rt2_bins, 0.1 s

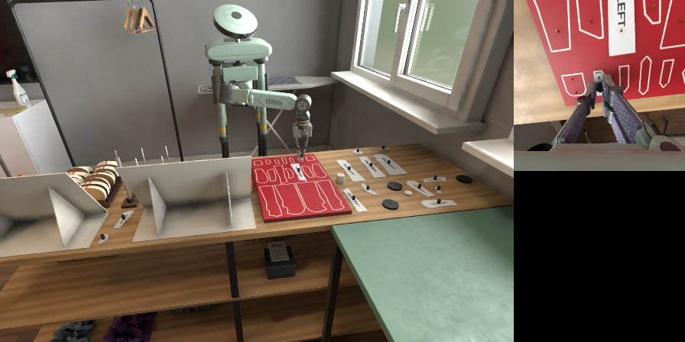R 713 258 51, 0 0 -100, -11 -99 0, 9. Base. Camera 1950 -54 666, -87 6 -49, 9 100 -4

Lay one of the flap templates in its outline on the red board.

0 128 128 127 128 128 128 255 128 128 128
